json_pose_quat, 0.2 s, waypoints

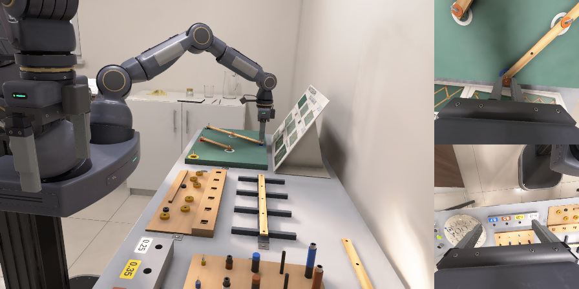R 268 -420 255, 0 0 -100, 0 100 0, 110. L 568 466 64, 0 0 -100, -2 100 0, 17. Base. Camera 538 -801 430, -12 94 -31, 99 13 4
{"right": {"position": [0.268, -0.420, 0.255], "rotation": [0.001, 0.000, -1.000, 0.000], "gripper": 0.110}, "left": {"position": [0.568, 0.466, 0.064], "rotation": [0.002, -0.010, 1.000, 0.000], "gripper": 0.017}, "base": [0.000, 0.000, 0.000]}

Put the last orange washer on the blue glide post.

{"left": {"position": [0.568, 0.466, 0.059], "rotation": [0.002, -0.010, 1.000, 0.001], "gripper": 0.000}}
